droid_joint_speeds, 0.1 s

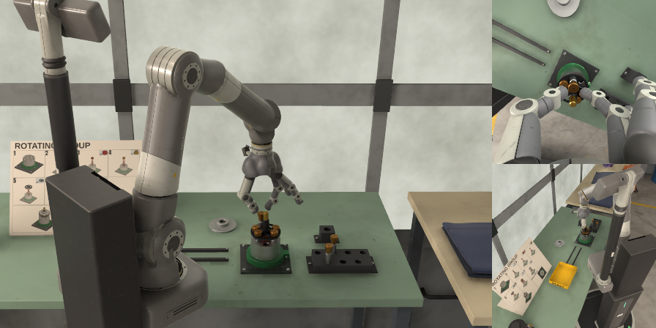R joints -10 8 1 120 -17 59 11, 485 77 175, 2 0 -100, 96 -27 2, 22, tips 0 -24 175, 30 110 169, 0 22 178, -30 109 168. Torso joints 760. Camera -634 -1078 1088, 61 66 -44, 74 -67 1

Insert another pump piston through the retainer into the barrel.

[0.02, 0.01, 0.00, -0.06, 0.01, 0.12, -0.09, 0.90, 0.000, 0.011, 0.000, 0.000, 0.000, 0.000, 0.000, -0.019, 0.001, 0.000, 0.000, 0.000, 0.000]
